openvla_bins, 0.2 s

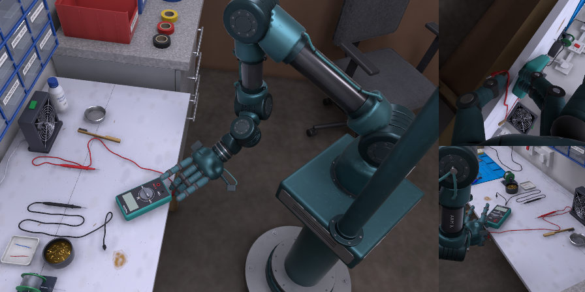R -115 119 1050, -76 64 8, -15 -6 -99, 19, tips 0 -20 144, 35 102 129, 12 18 146, -12 17 147, -35 103 129. Camera 1654, 9 -63 -77

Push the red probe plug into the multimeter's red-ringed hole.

126 130 127 128 128 128 39 128 128 128 128 128 128 128 128 128 128 128 128 128 128 128
